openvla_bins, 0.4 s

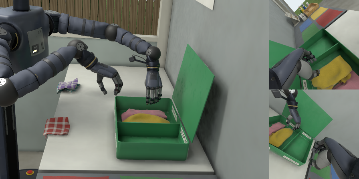R -99 5 1344, 9 91 40, 99 -12 3, 26, tips 15 26 124, 21 67 125, 4 67 125, -12 67 122, -28 69 109. L 65 48 1586, -9 88 47, -7 -48 88, 32, tips 15 -23 125, 21 -70 126, 4 -70 125, -12 -71 122, -27 -72 109. Base. Camera 832, 8 -92 -39

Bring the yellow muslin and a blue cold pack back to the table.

128 128 128 128 128 128 67 128 128 128 128 128 128 128 128 128 128 128 128 128 128 128 128 146 139 124 128 127 177 128 140 128 128 115 128 128 116 128 128 116 128 128 116 127 128 128 128
